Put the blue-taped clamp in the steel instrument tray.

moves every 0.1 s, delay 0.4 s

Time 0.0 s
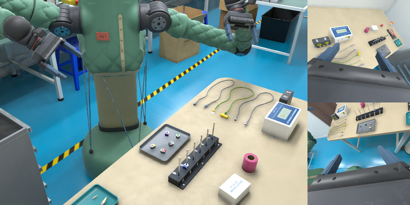C533 R425620491579562494471529409110e277560560 L589615539509559420405481476110e624670664

R499499501 L499498501
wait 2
L498499500
L498500498500500501500
L497501497e501500495
L497501497500500501500e501501494
L496501496500500501500e501501494
L496501495500499502500e501500493
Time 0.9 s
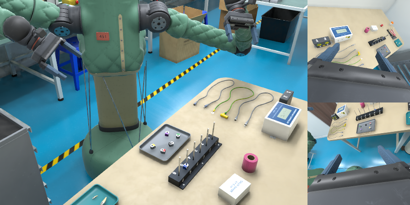C533 R425620491579562494471529409110e277560560 L589615539509559420405481476110e624670664

L496502494500499502500e501500492
L495503493500500503500e501501492
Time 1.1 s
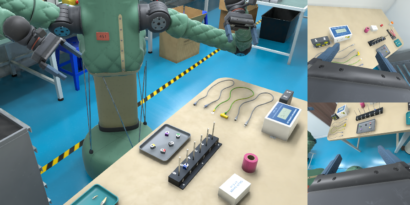C533 R425620491579562494471529409110e277560560 L588616538508559420405480476110e624670663

L494503492500500503500e501501491
L494504491500500503500e501501489
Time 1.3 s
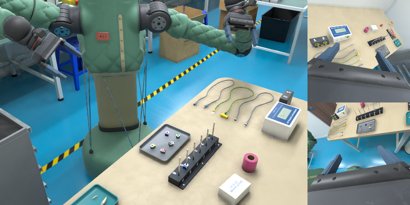C533 R425620491579562494471529409110e277560560 L588617537508559420405480476110e624671662

L493504490500500503500e501501488
L492504489500500503500e501501487
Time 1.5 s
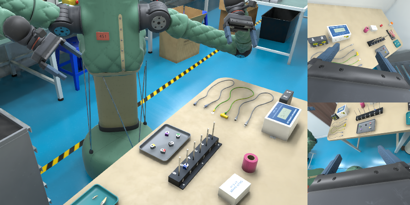C533 R425620491579562494471529409110e277560560 L587617536508559420406478475110e624672660

L491504488500499503500e501500486
L491505488501499503500e502500486
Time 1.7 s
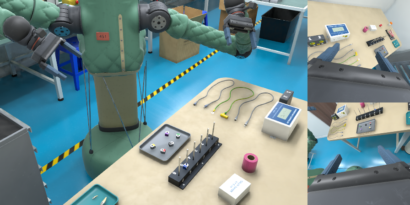C533 R425620491579562494471529409110e277560560 L586618534506560420406476475110e624672658

L491505487501500504500e501500485
L489505486501500504500e501501483
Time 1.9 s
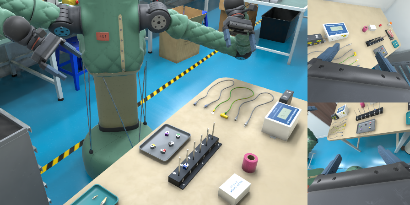C533 R425620491579562495471529409110e277560561 L585620532505560420407474475110e624673656

L488506486501500504500e501501483
L487506485501499503500e502500482
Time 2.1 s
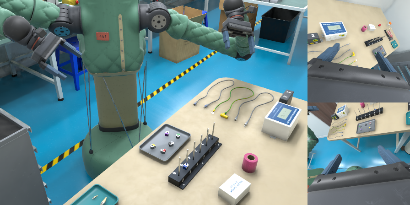C533 R425620491579562494471529409110e277560560 L584621529504560420408472474110e625674653

L487505484500499503500e501499481
L486505483500500504500e500499480
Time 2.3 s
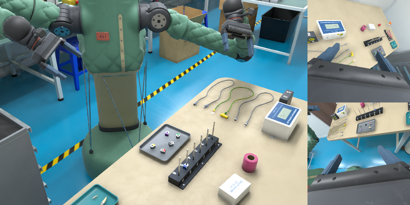C533 R425620491579562494471529409110e277560560 L582622526502561421408470474110e625674650

L485505484501500504500e500499479
L484506483501500504500e500498478
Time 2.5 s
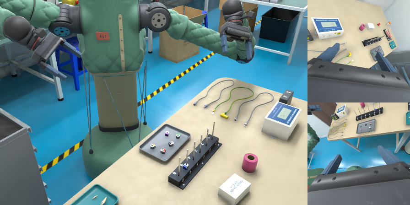C533 R425620491579562494471529409110e277560560 L580624523501562421409467473110e625674647

L483506482501500503500e500497477
L482506482501500503500e499497476
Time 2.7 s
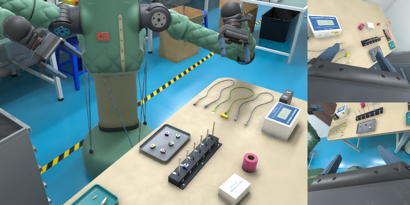C533 R425620491579562494471529409110e277560561 L577625519500562422410465472110e625674643

L481504483501499503500e499496476
L481505483501499503500
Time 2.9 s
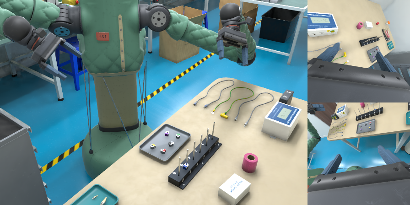C533 R425620491579562494471529409110e277560561 L574627515498563422412463472110e625675639

L480505483502500503500
L480505483502500502500e499495474
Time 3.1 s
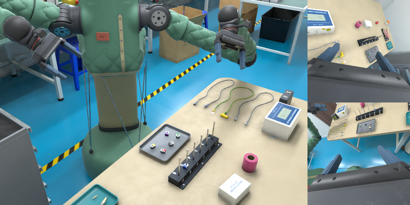C533 R425620491578562494471529409110e277560561 L571629511497563423412461472110e625674635

L479505483501499502500e500493476
L479505483501499502500e499493475
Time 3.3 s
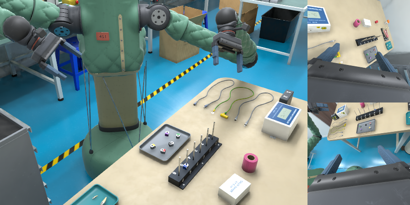C533 R425620491579562494471529409110e277560561 L568630507496564423414459471110e625673630

L479505483e498493475
L479504484501499501500e498493475
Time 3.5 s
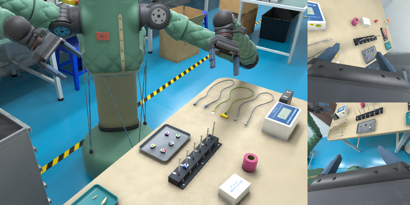C533 R425620491579562494471529409110e277560561 L564631504495565424414458470110e625673625

L479505485502499501500e498491475
L480504485e497491475
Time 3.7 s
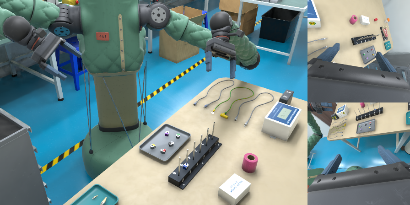C533 R425620491579562495471529409110e277560561 L559633500495566425415457469110e625671621

L480505485501499500500e497490476
L481505486501498500500e497489476
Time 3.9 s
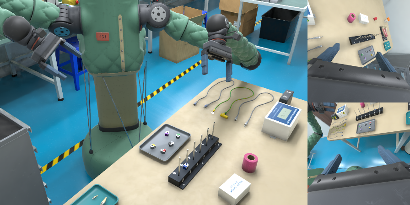C533 R425620491579562494471529409110e277560561 L555634496494566426416457468110e625669616

L482504487501498500500e498488478
L482504488501499500500e497487478
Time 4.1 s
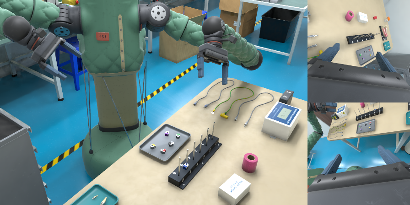C533 R425620491579562494471529409110e277560561 L551636492495567426417457466110e624666611

L483504488501499499500e497485478
L485505489501498499500e497487480
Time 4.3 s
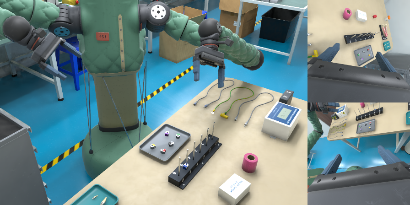C533 R425620491579562495471529409110e277560561 L547637489495568427417457465110e624664607

L486505490501498499500e497486481
L487505490501498499500e497485482
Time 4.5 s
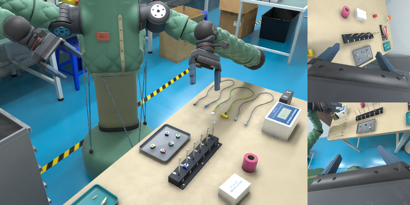C533 R425620491579562495471529409110e277560561 L543638486496569428417457463110e624661603

L488504490501498498500e497483481
L490504491501497498500e497483482
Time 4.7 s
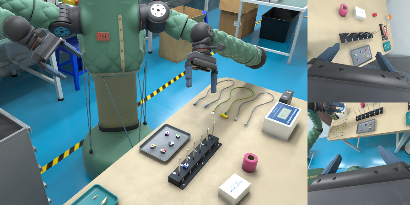C533 R425620491579562494471529409110e277560561 L540640483498570428417458462110e624658599

L491504492500497498500e497483484
L492504493500497498500e497485486
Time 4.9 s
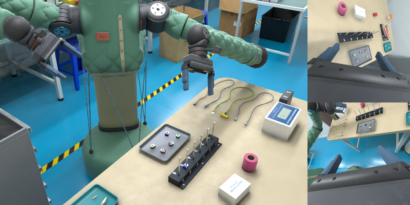C533 R425620491579562494471529409110e277560561 L537641481499570429418459461110e623654595

L494504494500498498500e496486487
L495504494500498498500e497484488
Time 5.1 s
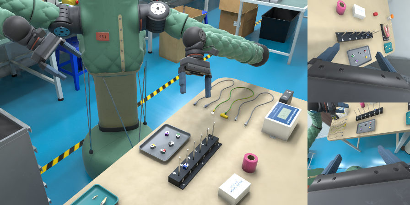C533 R425620491579562494471529409110e277560561 L535642478501571429418461459110e623651592

L496504493500497497500e497484487
L497503494500497497500e497484488
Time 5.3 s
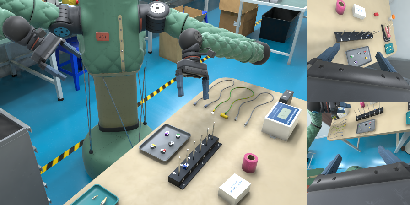C533 R425620491579562495471529409110e277560561 L533643476504571430418462457110e623647589

L498503495500497498500e496485489
L499503496500497498500e498485491
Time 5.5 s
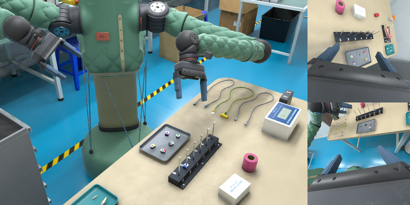C533 R425620491579562494471529409110e277560561 L531645475506571430418463455110e623643587

L500502496500497498500e499485492
L501502496500498498500e497486492
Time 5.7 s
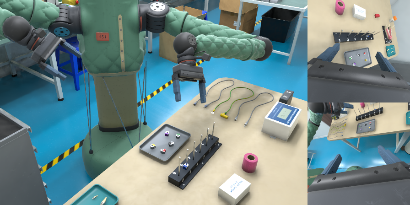C533 R425620491579562494471529409110e277560561 L531646473509571430419465454110e622640585

L501501496499498498500e496487492
L502502497499497498500e497488493
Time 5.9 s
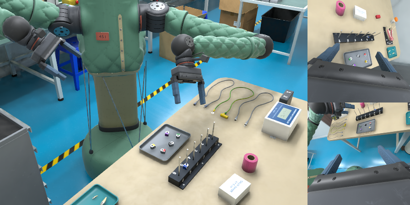C533 R425620491579562495471529409110e277560561 L530647472512571430419466452110e622636583

L503502497499497498500e498489494
L503501497500498498500e498491494
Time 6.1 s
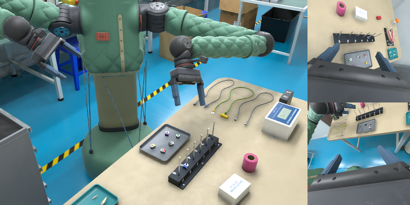C533 R425620491579562495471529409110e277560561 L530648471515570430420468450110e622632582

L502500498500498498500e497491493
L502500499500498498500e497490494
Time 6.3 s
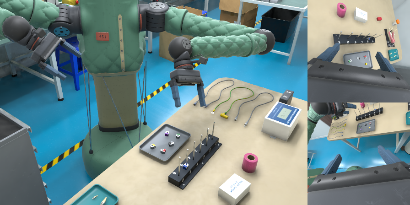C533 R425620491579562494471529409110e277559561 L530648470517570431420469449110e622629581

Re503495493 L503499499499498498500e498490495
Re503499495 L503501500e498494496
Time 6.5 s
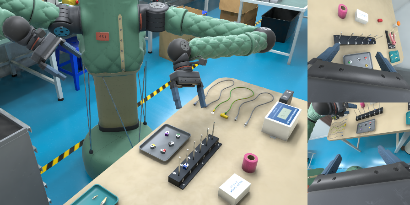C533 R425620491579562495471529409110e277560561 L531649469519569430421469447110e622627580

L503501499499499499500e498496496
L502498499500499499500e498495495
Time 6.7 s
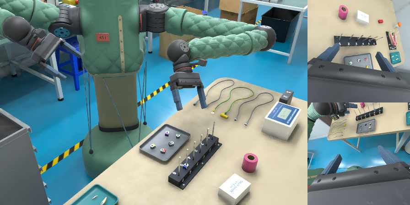C533 R425620491579562495471529409110e277561561 L532650468521569431421471446110e621625580

L502499500500499499500e498497496
Le498498497
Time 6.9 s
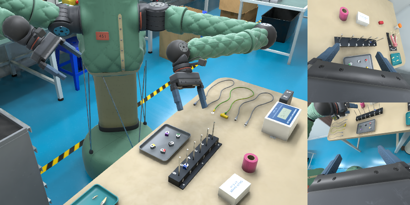C533 R425620491579561494471529409110e277559561 L532649468523568431421471445110e621622579

L502499500
hold
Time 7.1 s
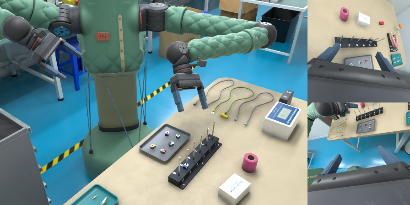C533 R425620491579562495471529409110e277559561 L533650467524568431421472445110e621621579

L500499501
hold
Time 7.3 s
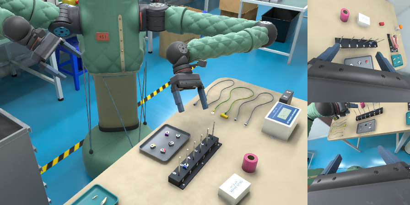C533 R425620491579562495471529409110e277559561 L533650467525568431422472444110e621620579

hold
hold
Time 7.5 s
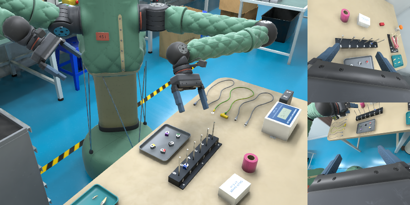C533 R425620491579562495471529409110e277559561 L533650467525568431422472444110e621619579

hold
hold
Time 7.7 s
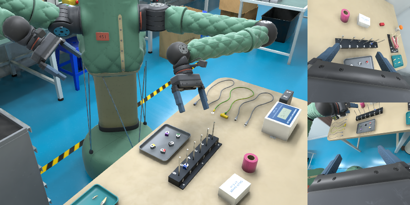C533 R425620491579562495471529409110e277559561 L533650467525568431422472444110e621619579

L500497502
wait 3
L494502492501498499460
L488505482502496498460
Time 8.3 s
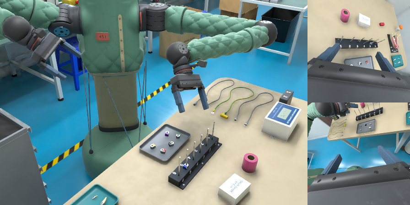C533 R425620491579562495471529409110e277559561 L533650467525568431422472444110e621619579

L481510472505493496460
Re503502494 L478512467507491495460e463498444
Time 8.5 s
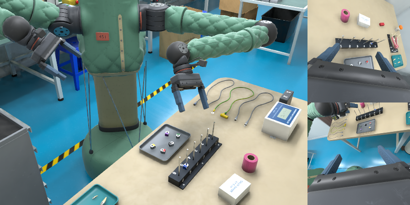C533 R425620491579562495471529409110e277559561 L533650467525568431422472444110e621619579

R499498501 L476515462508490494470e455496439
L478515462508489494500e454500443
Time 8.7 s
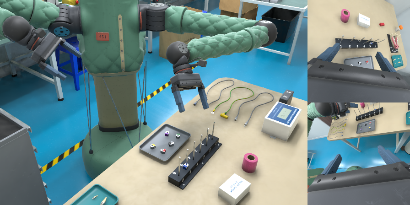C533 R425620491579562494471529409110e277559561 L533650466526568431422473443102e620619577

L481516464508489494500
L485515467508490494500
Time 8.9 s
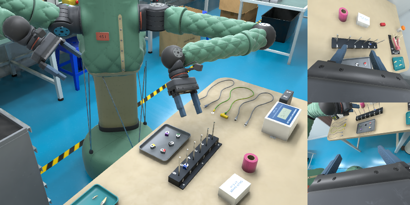C533 R425620491579562494471529409110e277559561 L530652460531569435424476439062e615620569

R501500502 L491518471506492495500
L496517475504494497500
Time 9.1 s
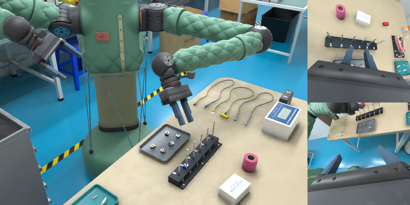C533 R425620491579562495471529409110e277559561 L525656452538572442428483433032e607619557

R502498502 L502515483502497498500
L505510490501499499500
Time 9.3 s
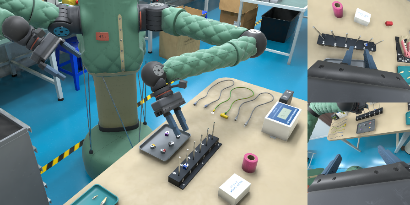C533 R425620491579562495471529409110e277559561 L520659444546573449433491426032e598619546

L504505496
L503501498
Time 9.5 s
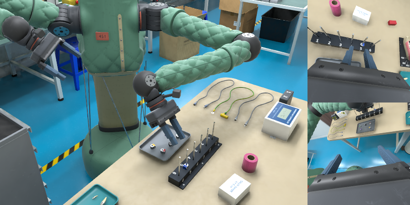C533 R424620491579561495471529409110e277559561 L518663438551574456438497422032e590620539

L501500500
R500499501
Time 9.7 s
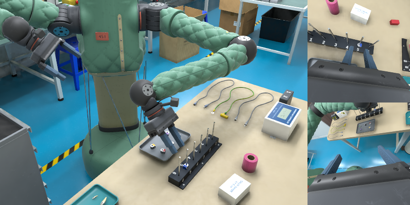C533 R425620491579561495471529409110e277559561 L518667433554574459440500420032e586621536

hold
hold
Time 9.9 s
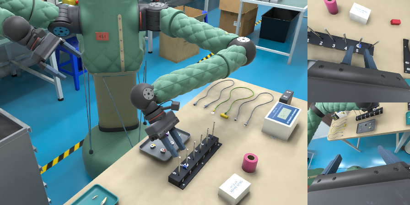C533 R425620491579562494471529409110e277558561 L519669432554574460440500420032e586622536

hold
hold
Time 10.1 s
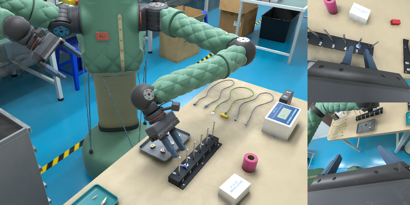C533 R425620491579561494471529409110e277559561 L519669432554574460440500420032e586622535

hold
L502498501
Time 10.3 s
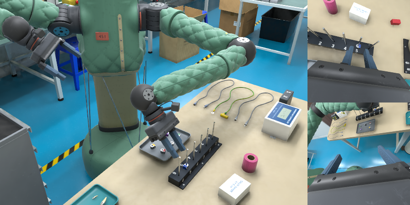C533 R424620491579561495471529409110e277559561 L519669432554574460440500420032e586622535

hold
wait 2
L505506498
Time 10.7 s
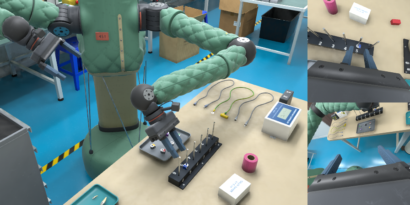C533 R425620491579561495471529409110e277559561 L519669432554574460440500420032e586622536

L510513494500500501500
L512516493
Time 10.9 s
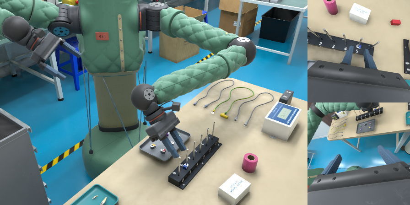C533 R425620491579561495471529409110e277559561 L519669432554574460440500420032e586622536

L511514493
L509511494e497506498
Re502506493 L508509495e497504498
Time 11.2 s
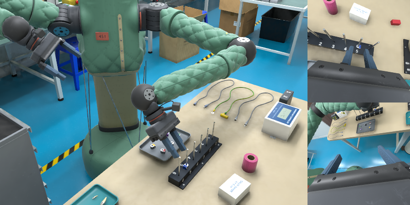C533 R424620491579561495471529409110e277559561 L520670431554574460440500420032e586623536

L506506497
L504504499
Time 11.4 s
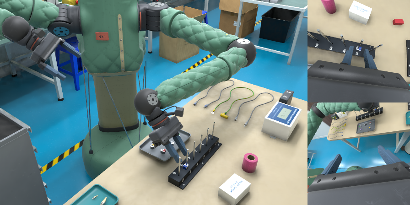C533 R424620491579561495471529409110e277559561 L522673430554574460440500420032e587625536

L502500499
hold
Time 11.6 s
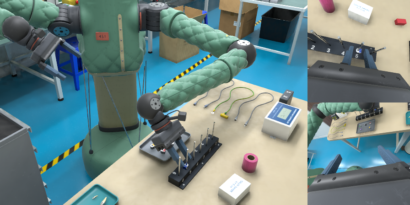C533 R425620491579562495471529409110e277559561 L524676428553574460440500420032e587626537

hold
L500498501500500500479
